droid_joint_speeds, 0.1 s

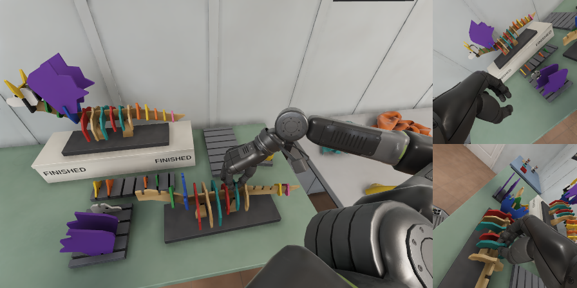R joints 119 107 -123 132 104 -56 -40, 279 -314 954, 4 5 -100, 51 86 6, 0, tips 15 39 124, 24 53 125, 6 54 125, -10 43 56, -22 41 51. L joints 69 56 -41 116 81 -83 13, 445 202 1103, 5 -3 -100, -76 64 -6, 12, tips 15 -33 124, 24 -60 126, 6 -60 125, -10 -40 66, -22 -39 59. Torso joints 312. Base. Head -40 41. Camera 67 -55 1409, 55 -48 -68, -65 -76 2

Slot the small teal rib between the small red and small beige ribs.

[-0.04, -0.01, -0.05, -0.01, -0.03, 0.07, -0.04, 1.00, 0.000, 0.000, 0.000, 0.000, 0.000, 0.000, 0.000, 0.000, 0.000, 0.000, 0.000, 0.000, 0.000, 0.000, 0.000, 0.00, 0.00, 0.00, 0.00, 0.00, 0.00, 0.00, 0.87, 0.000, 0.000, 0.000, 0.000, 0.000, 0.000, 0.000, 0.000, 0.000, 0.000, 0.000, 0.000, 0.000, 0.000, 0.000, 0.000, 0.000, 0.000, 0.00, 0.00, 0.00]
